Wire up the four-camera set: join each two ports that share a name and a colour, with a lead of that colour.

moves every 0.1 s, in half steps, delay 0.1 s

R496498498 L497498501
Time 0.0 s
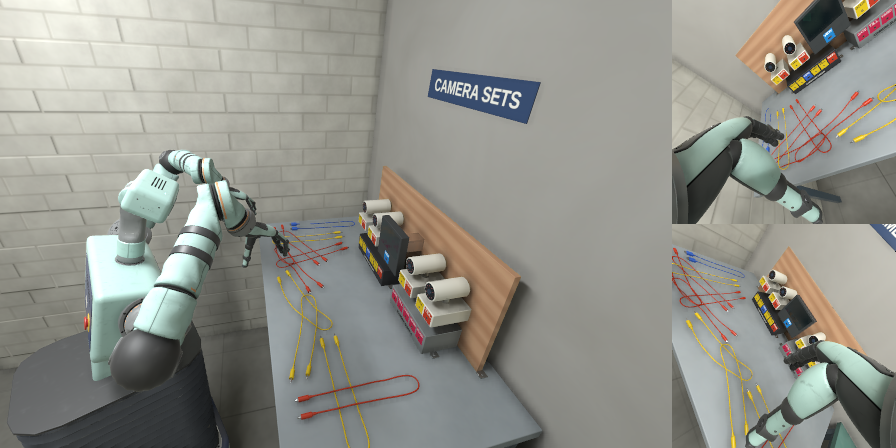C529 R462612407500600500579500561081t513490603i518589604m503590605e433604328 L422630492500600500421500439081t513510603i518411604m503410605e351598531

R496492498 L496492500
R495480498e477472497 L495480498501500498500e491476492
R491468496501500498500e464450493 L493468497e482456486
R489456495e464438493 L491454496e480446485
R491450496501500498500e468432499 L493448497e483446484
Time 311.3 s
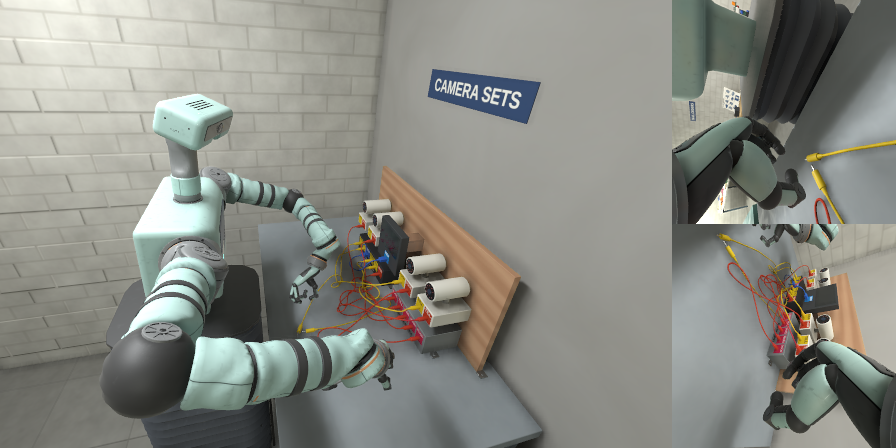C529 R535647355548588492516500599012t514522591i514556591m505537562e454577305 L483677431517588456593500536014t514479590i514443592m505463562e466631518

L487544470496530498500
L494538489498522499500
L496520498500512500500
hold
hold
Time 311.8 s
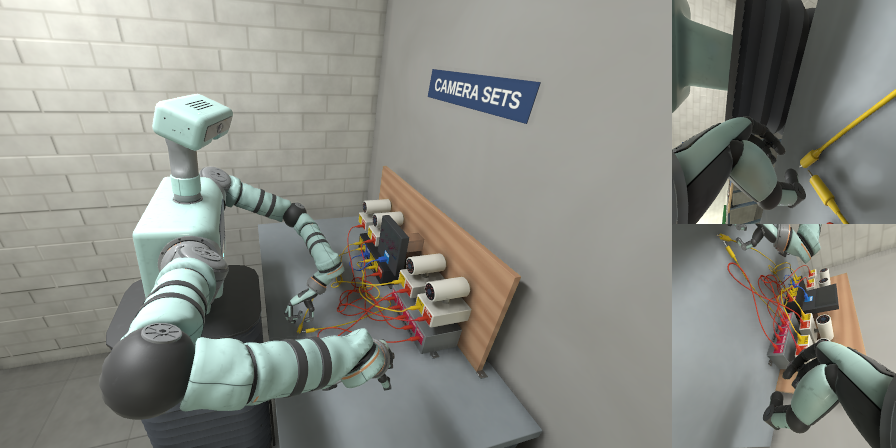C529 R535647355548588492516500599012t514522591i514556591m505537562e454577305 L481687425507587452599501515014t514479590i514443592m505463562e467636509

L499514508499500497500
L501532513
L500532509
L498524504t500497500i500503500
L496516498t500495500i500505500
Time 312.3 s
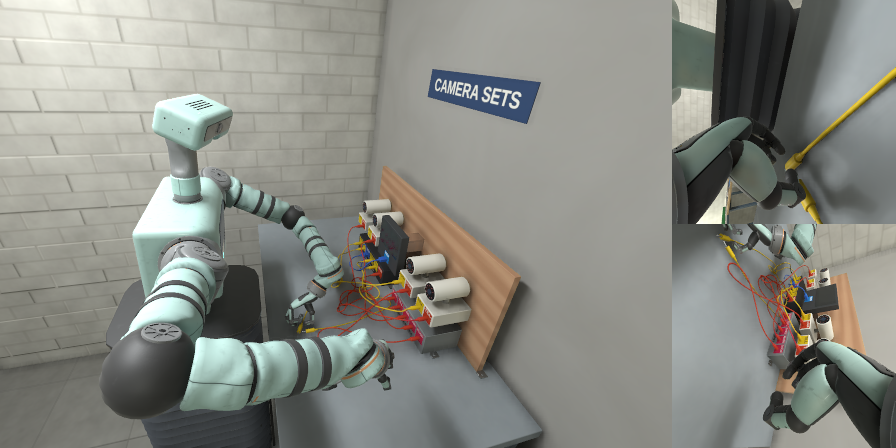C529 R535647355548588492516500599012t514522591i514556591m505537562e454577305 L481693426508587452599500515014t514479590i514443592m505463562e465640509

L497510497
Li500505500
Lt500498500i500505500
hold
L500500500t500498500i500505500
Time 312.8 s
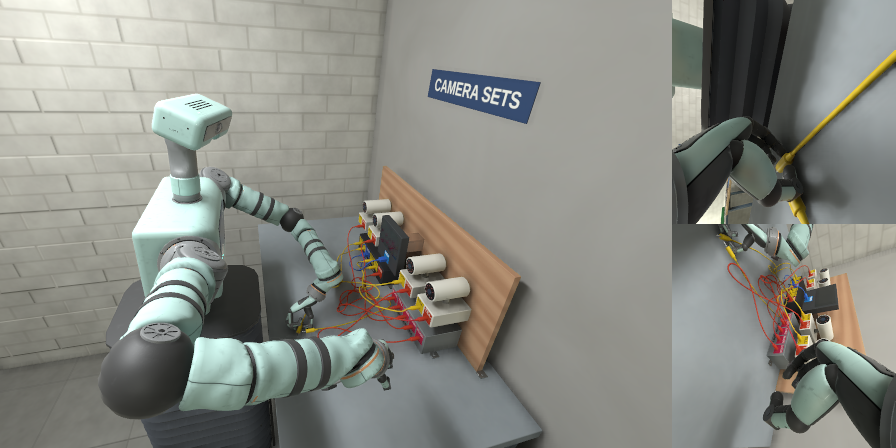C529 R535647355548588492516500599012t514522591i514556591m505537562e454577305 L481695426508587452599500515005t514474590i515449591m505463562e464640508

Lt500500499i500502499
Lt501493496i501507496m500500498
Lt502488493i503512493m500500497
Lt502486493i503513493
Li503514493m500500497
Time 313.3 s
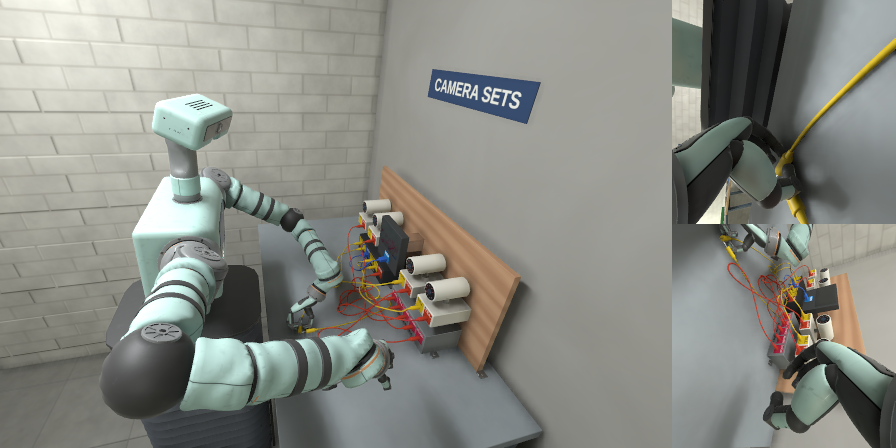C529 R535647355548588492516500599012t514522591i514556591m505537562e454577305 L481695426508587452599500515002t515472588i515451590m506463560e464640508

Lt501487495m500500497
hold
Lm500500497
hold
L499496502
